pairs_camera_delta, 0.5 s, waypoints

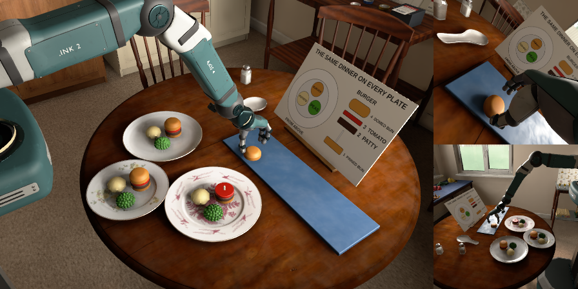R 113 -1 1161, 0 76 66, 80 -39 46, 62, tips 15 8 125, 24 85 125, 7 85 125. Base. Camera 817, 0 -76 -65

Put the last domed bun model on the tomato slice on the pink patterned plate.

position x=+0 y=+22 z=+19 rotation rx=+0.0 ry=+0.1 rz=+0.0 grip=+1 thumb thumb_x=+0 thumb_y=+0 thumb_z=+0 index index_x=+0 index_y=+0 index_z=+0 middle middle_x=+0 middle_y=+0 middle_z=+0 | base forward=+0 left=+0 turn_left=+0.0
